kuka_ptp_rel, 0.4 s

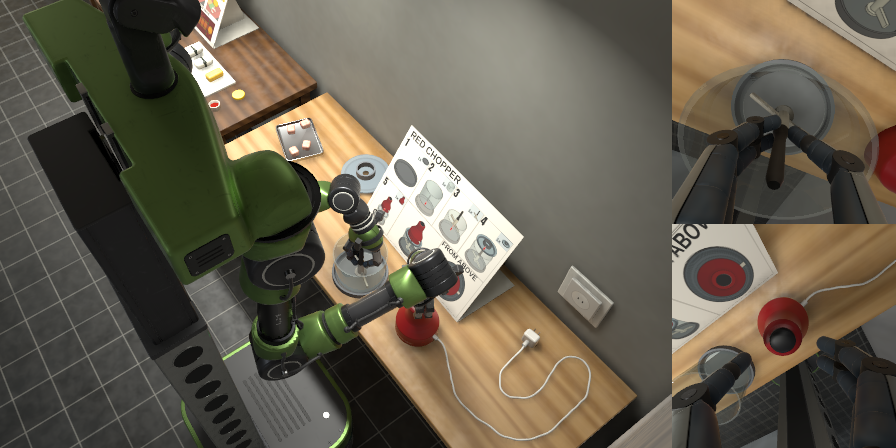R joints 16 -13 128 39 -101 117, 385 -237 967, 0 0 -100, -50 -87 0, 71, tips 0 -45 146, 12 44 147, -12 44 147. L joints -35 -6 106 24 -71 144, 370 -34 867, -8 3 -100, 35 -94 -5, 8, tips 0 12 146, 12 -12 147, -12 -14 147. Torso joints 709. Base. Camera -108 -711 2217, 30 49 -82, 83 -56 -4

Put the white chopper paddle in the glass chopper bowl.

R: PTP_REL {A1 0.02, A2 -0.06, A3 0.06, A4 0.01, A5 0.00, A6 -0.02}
R: GRIP(71.8)
L: PTP_REL {A1 -0.16, A2 0.30, A3 3.24, A4 -0.53, A5 -3.17, A6 1.62}
L: GRIP(20.5)
L: SET_thumb({thumb_x 0.0, thumb_y 9.1, thumb_z 0.6})
L: SET_index({index_x 0.0, index_y -9.3, index_z 0.4})
L: SET_middle({middle_x 0.0, middle_y -7.4, middle_z 0.5})
